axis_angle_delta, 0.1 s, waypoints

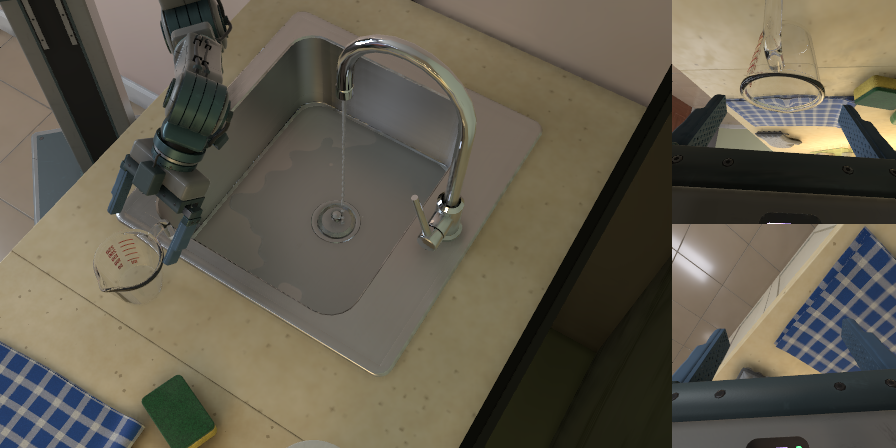R 724 -240 1084, 0 0 -100, 0 100 0, 110. L 616 173 1064, 37 -52 -77, 82 57 0, 110. Camera 1224 318 2055, -49 11 -87, 21 98 0

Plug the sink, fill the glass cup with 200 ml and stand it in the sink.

right position: 0.0 0.0 0.0; rotation: 0.19 -0.98 0.09 0.1
left position: 2.3 -3.3 -4.4; rotation: 0.32 -0.45 0.84 0.7
